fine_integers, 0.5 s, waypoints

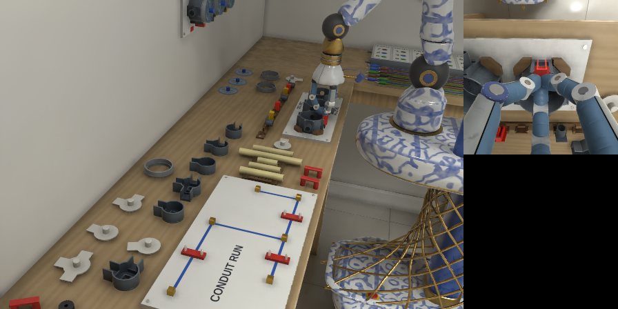R 339 101 74, -1 0 -100, 51 86 -1, 0, tips 0 -7 147, 6 4 147, -7 4 147. Base. Camera 255 1476 655, 22 -84 -49, -96 -28 5
33917,10117,7400,-8237,-30203,87,0,0,-711,14658,601,360,14651,-666,386,14692,0,0,0

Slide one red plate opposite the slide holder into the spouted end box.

33892,10151,5012,-8248,-30199,101,1411,0,1018,13648,-1508,-840,13147,1560,-920,13082,2,-17,-1
